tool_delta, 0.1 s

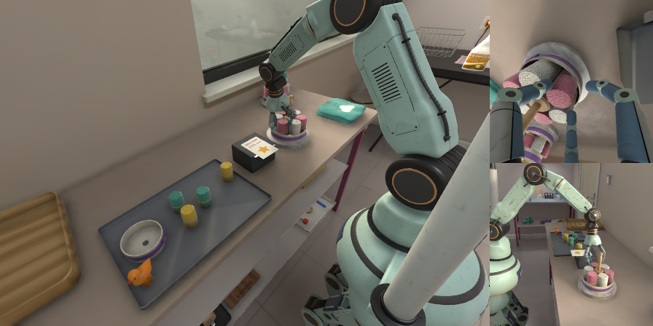R 125 482 840, 16 97 20, -98 13 15, 61, tips 0 -41 146, 30 17 146, -35 21 146. Base. Camera 595, -3 64 77, 100 5 0

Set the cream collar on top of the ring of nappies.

R500500477500500500498t500503500i502501500m502499500
